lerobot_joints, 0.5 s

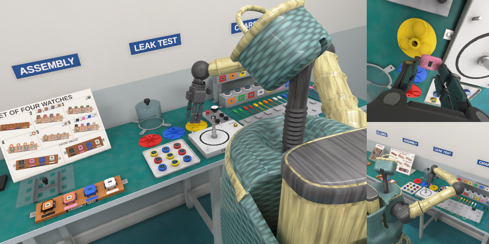R joints 112 27 77 102 113 70 -26, 702 71 865, -1 25 -97, -99 -11 -2, 45. Torso joints 417. Base. Camera -374 321 1459, 86 -16 -49, -24 -96 -11
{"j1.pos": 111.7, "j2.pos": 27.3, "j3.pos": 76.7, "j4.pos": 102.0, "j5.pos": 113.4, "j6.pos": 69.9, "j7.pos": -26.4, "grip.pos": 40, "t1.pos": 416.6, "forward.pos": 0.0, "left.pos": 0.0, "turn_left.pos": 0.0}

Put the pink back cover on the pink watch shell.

{"j1.pos": 111.8, "j2.pos": 27.1, "j3.pos": 76.7, "j4.pos": 101.9, "j5.pos": 113.4, "j6.pos": 69.9, "j7.pos": -26.2, "grip.pos": 37, "t1.pos": 416.6, "forward.pos": 0.0, "left.pos": 0.0, "turn_left.pos": 14.9}
